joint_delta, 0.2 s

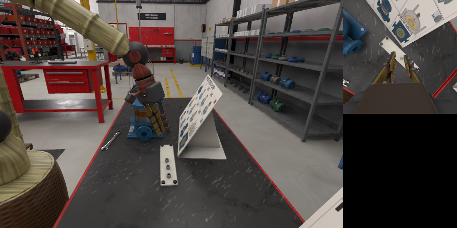R joints -2 -5 30 98 2 38 -44, 600 22 128, 31 3 -95, 67 -72 20, 25. Torso joints 48. Camera 552 -614 435, 11 93 -36, 99 -12 1

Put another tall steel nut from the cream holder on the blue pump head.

R523596486429488597378500
